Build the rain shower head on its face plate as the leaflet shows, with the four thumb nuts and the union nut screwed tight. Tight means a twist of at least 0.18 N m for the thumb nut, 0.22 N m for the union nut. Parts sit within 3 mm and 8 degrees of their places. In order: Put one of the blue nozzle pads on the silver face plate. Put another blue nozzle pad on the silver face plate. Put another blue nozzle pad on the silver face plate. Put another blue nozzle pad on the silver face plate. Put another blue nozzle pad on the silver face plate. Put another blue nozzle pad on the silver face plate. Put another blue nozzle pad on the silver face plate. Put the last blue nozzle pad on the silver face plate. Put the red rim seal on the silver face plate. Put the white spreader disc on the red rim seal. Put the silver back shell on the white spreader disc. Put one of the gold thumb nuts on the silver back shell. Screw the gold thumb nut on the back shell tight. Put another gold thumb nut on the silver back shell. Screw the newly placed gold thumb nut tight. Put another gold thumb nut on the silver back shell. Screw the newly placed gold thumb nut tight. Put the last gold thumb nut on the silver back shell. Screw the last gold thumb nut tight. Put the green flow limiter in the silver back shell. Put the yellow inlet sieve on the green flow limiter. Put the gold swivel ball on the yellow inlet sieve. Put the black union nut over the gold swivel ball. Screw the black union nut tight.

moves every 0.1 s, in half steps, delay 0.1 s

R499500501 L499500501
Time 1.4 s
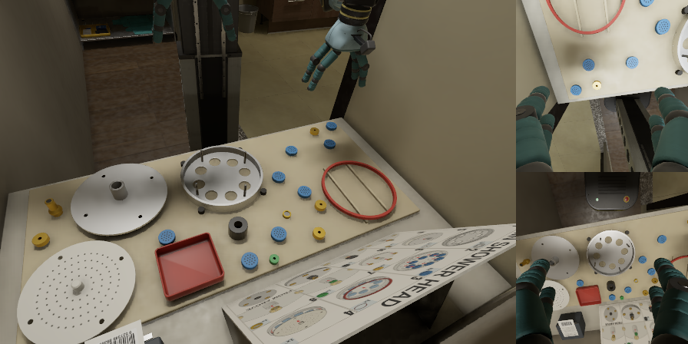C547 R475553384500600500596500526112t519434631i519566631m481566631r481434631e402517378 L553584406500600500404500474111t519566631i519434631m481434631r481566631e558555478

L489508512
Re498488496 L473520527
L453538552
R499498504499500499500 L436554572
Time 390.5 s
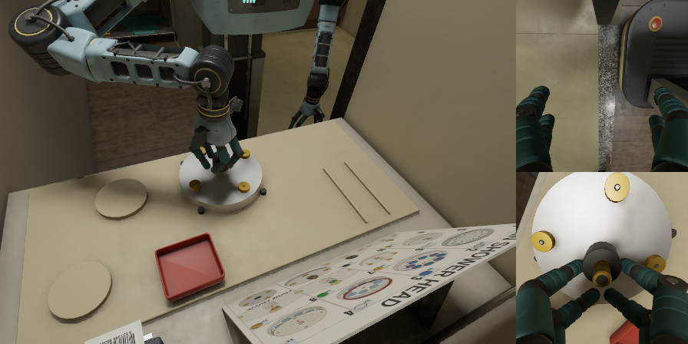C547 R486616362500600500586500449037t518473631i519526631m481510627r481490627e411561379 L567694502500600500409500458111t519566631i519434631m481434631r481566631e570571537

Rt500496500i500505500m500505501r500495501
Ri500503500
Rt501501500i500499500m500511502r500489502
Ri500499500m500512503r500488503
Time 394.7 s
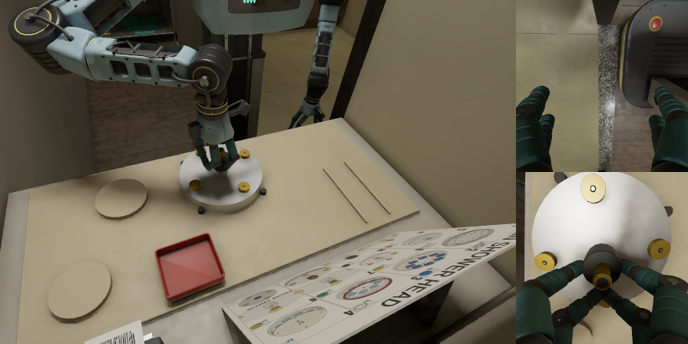C547 R485616364500600500565500424033t518476630i519525630m481505630r481496630e410562380 L568694502500600500409500458111t519566631i519434631m481434631r481566631e570571537

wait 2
R499500501500506500500
R497500500500510500500
R497498500500514500500
R496498502500514500500i499457475
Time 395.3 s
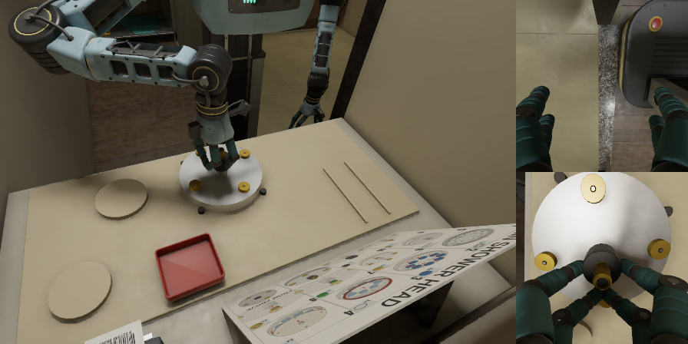C547 R485616364500600500564500423033t517476630i519525630m481505630r481496630e410562380 L568694502500600500409500458111t519566631i519434631m481434631r481566631e570571537

R497500500500512500500i499457475
Ri499457475
Ri498457475
R499500501500500500500i498457475
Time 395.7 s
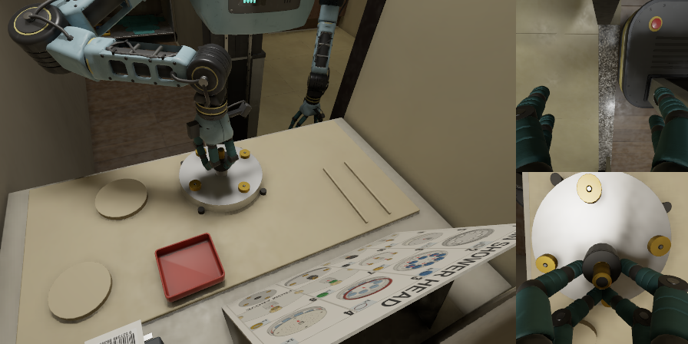C547 R484616364500600500561500420033t517476630i519525630m481505630r481496630e410562381 L568694502500600500409500458111t519566631i519434631m481434631r481566631e570571537

Ri498457475
R499500501500500500500i498457475
Ri498457475
Ri498457475
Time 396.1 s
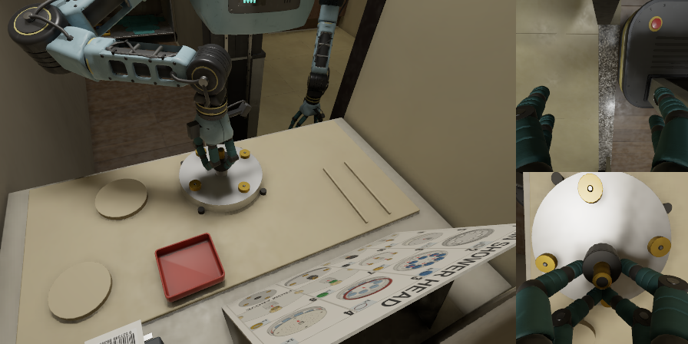C547 R484617364500600500562500422033t517476630i519525630m481505630r481496630e410562380 L568694502500600500409500458111t519566631i519434631m481434631r481566631e570571537

Rt501517495i499473490m500476485r500524485
Rt500502500i500497500m500498499r500502499
Rt500498500i500502500m500502500r500498500
Rt500496500i500503500m500504500r500496500
R500498500t500499499i500500499m500500499r500500499
R500496500t500498500i500501500m500502500r500498500
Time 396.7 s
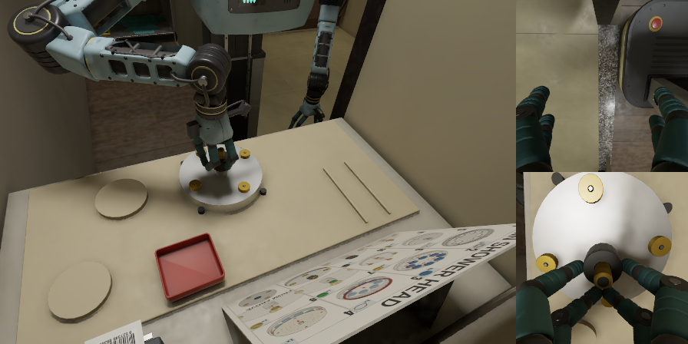C547 R484616364500600500561500421039t517473630i519528631m481508631r481492631e410562381 L568694502500600500409500458111t519566631i519434631m481434631r481566631e570571537

R500486500t500490501i500510500m500517501r500483501
R499472501t501477501i500523500m500536501r500464501
R500452500t501479501m500536500r500464500
R503434497t501489500i500511500
